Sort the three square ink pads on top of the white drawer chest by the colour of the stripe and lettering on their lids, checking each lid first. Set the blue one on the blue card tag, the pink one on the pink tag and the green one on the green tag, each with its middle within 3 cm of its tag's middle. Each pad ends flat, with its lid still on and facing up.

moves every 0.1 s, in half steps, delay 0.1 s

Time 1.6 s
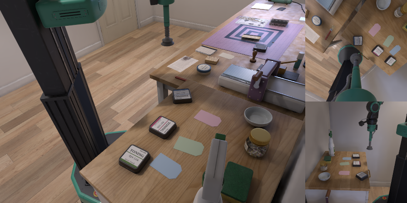C540 R507577416500600501508501400040e462445433

hold
R504514498
R510534496
R516558494
R524576492
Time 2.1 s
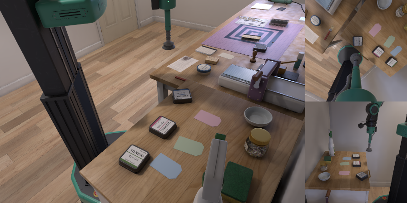C540 R509584415500600501508501400040e468449431

R526588492
R528590492
R528590492
R526588490
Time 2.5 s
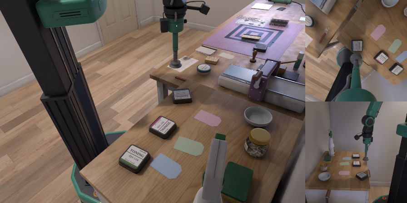C540 R515603413499600501508501400040e482463426

R522578492
R518564494
R512540496
R504518498500500498500
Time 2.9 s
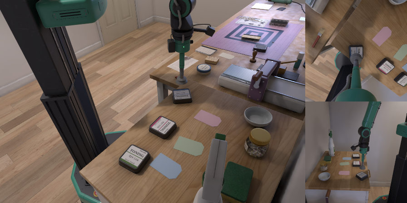C540 R519617412499600501508501400040e489475423

hold
hold
hold
hold
